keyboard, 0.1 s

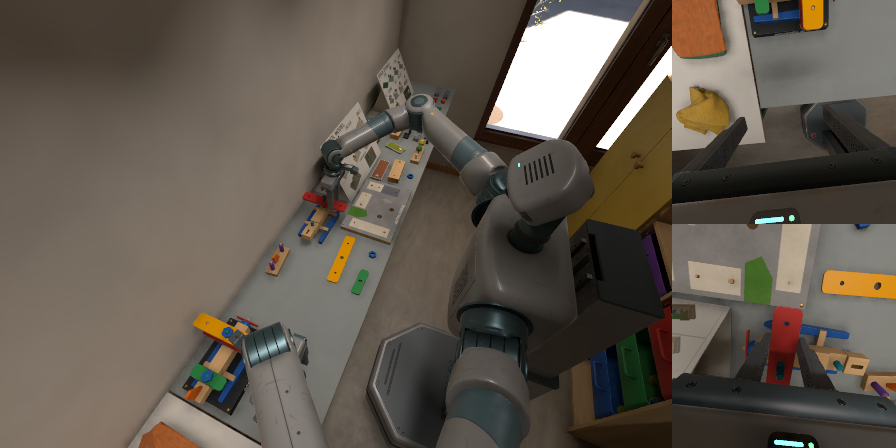R -13 946 928, 0 100 0, -41 0 -91, 44. L -104 755 167, 0 100 0, 36 0 93, 128. Base. Camera 1052, 0 76 65, 100 0 0

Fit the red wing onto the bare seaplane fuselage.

R> f6 x10
